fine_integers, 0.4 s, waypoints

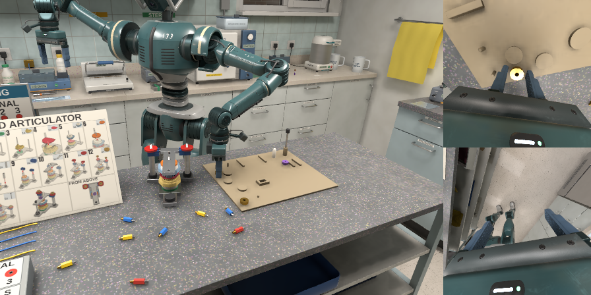R 375 -300 341, 0 0 -100, 0 -100 0, 110. L 365 414 24, -2 1 -100, 93 36 -1, 37. Base. Camera 1299 813 600, -83 -35 -43, -40 92 3
37508,-30045,34144,-31401,-9,2,11000,36469,41361,2405,-17623,-25771,31,3736,0,0,0

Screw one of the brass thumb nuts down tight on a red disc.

37508,-30045,34141,-31401,-9,4,11000,36429,41328,2422,-17645,-25802,-94,221,-2,1,0
